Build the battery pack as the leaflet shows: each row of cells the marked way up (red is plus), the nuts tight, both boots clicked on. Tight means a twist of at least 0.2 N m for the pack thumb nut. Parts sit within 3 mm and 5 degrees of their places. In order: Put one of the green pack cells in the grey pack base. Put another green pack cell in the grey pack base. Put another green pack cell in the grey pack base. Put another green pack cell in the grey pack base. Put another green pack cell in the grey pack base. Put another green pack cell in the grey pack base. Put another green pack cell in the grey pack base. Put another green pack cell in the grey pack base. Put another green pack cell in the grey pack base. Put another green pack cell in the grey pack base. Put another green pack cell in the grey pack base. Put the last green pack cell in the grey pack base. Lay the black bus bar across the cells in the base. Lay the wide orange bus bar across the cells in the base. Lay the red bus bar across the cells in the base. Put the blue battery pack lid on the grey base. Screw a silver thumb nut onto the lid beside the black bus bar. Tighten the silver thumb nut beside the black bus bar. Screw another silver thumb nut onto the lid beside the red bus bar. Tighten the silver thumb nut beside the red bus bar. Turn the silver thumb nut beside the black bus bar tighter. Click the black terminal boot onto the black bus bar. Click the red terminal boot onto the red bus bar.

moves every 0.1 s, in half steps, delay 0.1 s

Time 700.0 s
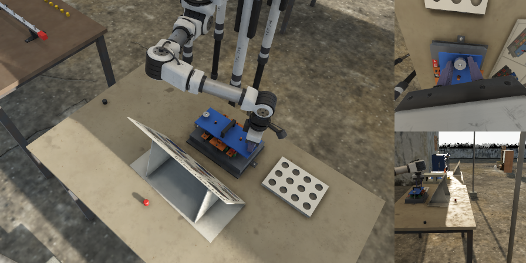C554 R559730404500600500472500404035e476665440

R500500500501382498500
R500500500501384498500
R500500500500384500500
R500500500500382500500
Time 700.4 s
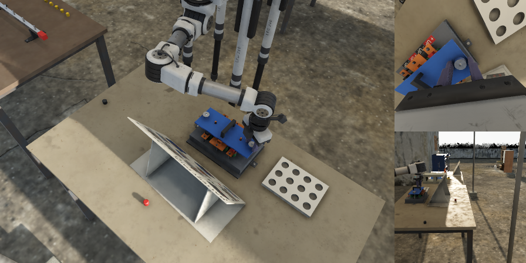C554 R559730404501600500551500414035e475668440

R502500501500382500500
R500500500500382500500e498516499
R500500500500382500500
R500500500500382500500
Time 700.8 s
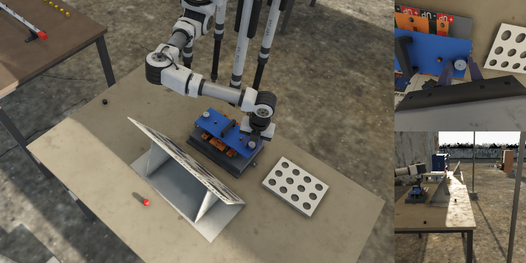C554 R559730405501600500598499479035e475670440

R500500500500382500500
R500502500500382500465
R500500500500382500500
R500500500500390500500
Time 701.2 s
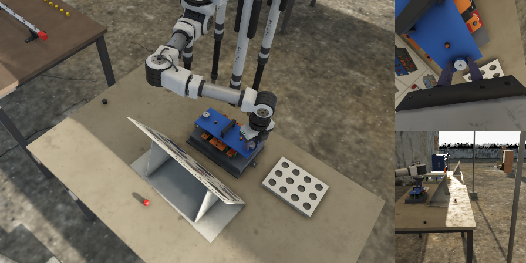C554 R559730404501600500575499566035e475673440

R500500500500428500500
R500500500500470500500
hold
hold
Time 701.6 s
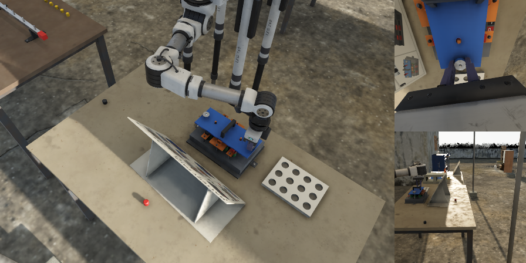C554 R559730404501600500551500586024e475673440

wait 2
R500500500500546500500
R500500500500592500500
R500500500500618500500
R500500500500620500500e500498500
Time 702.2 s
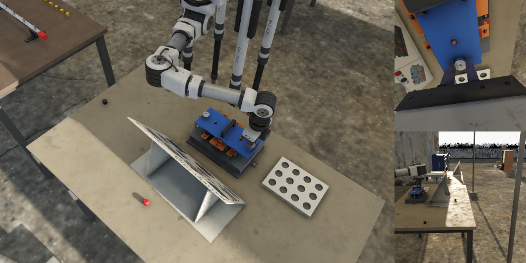C554 R559730405501600500580499560024e475672440

R500500500500620500500
R500500500500620500500
R500500500500620500500
R498500499500620500500
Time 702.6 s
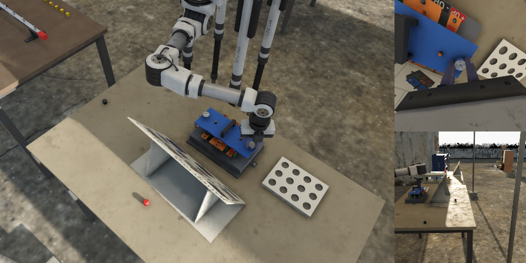C554 R559730405501600500598499480024e475671440

R498500499500618500500
R498500499500618500500
R498500499500620500500
R498500499500620500500
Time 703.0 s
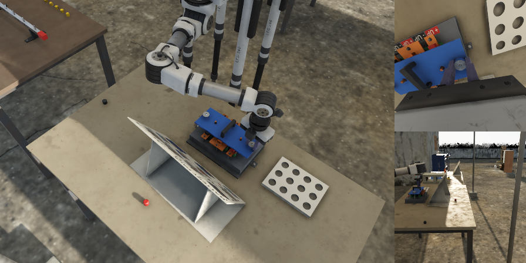C554 R560730404501600500561499420024e475669440

R498500499500620500500
R497500501502620501500
R497500501502620501500
R497500501500620500500
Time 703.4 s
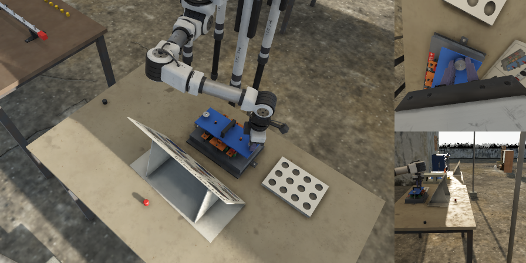C554 R560730404501600500481500402024e476666440

R497500501500620500500
R497500501500618500500
R497500501501618498500
R499500502501620498500
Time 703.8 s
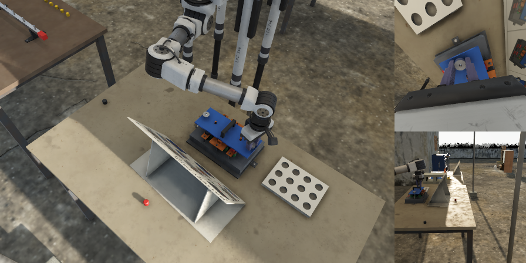C554 R560730404501600499410500456024e476662441

R499500502501620498500
R499500502502620501500e503488502
R499500502502620501500
R499500502500620500500
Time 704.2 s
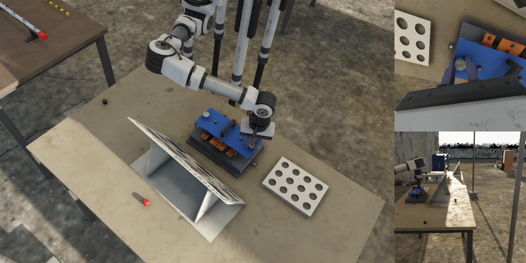C554 R559730404501600499407501538024e477659441

R499500502501618498500
R499500502501618498515
R499500502500620500511
R500500500502612501500
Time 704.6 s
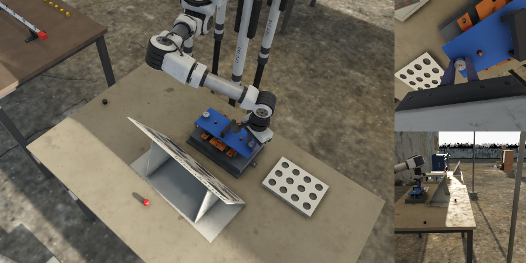C554 R559730404501600500456501590024e478655442

R500500500502578501500
R500500500500536500500
R500500500500500500500
R500500500500474500500
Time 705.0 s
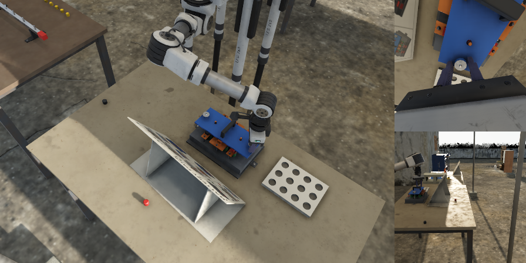C554 R559730404501600500510500599035e479652443

R500500500500436500500
R500500500500404500500
R500500500500386500500
R500500500500382500500
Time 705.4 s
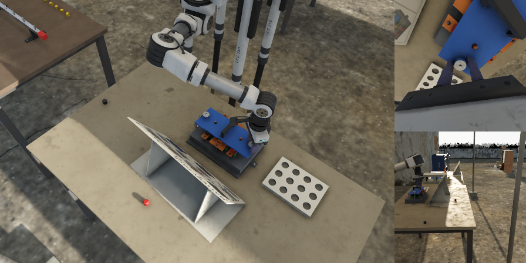C554 R559730404501600500462500593035e478655442

R500500500500382500500
R500500500500382500500
R500500500500382500500
R500500500500382500500
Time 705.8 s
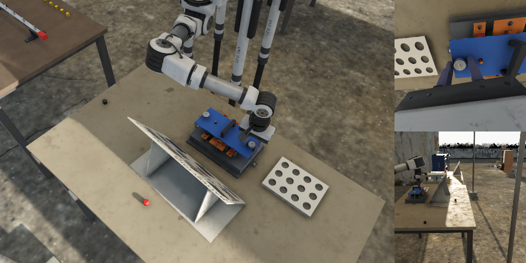C554 R559730404500600500410500544035e477659441

R500500500500382500500
R500500500501382498500
R500500500500382500500
R500502500500382500500
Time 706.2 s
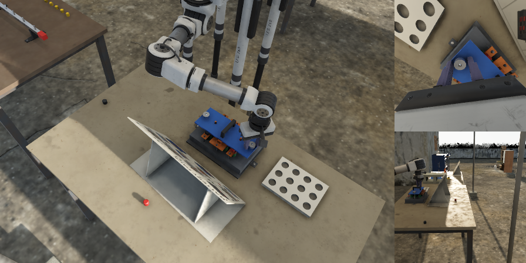C554 R559730404501600500407501464035e476662441

R502500501498382499500
R500500500500382500500
R500500500500382500500
R500500500500382500500
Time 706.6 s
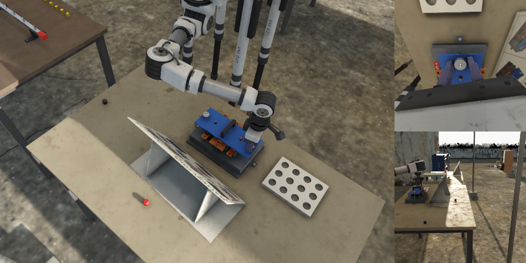C554 R559730404500600500472500404035e476666440

R500500500500384500500
R500500500500384500500
R500500500500382500500
R500500500500382500500
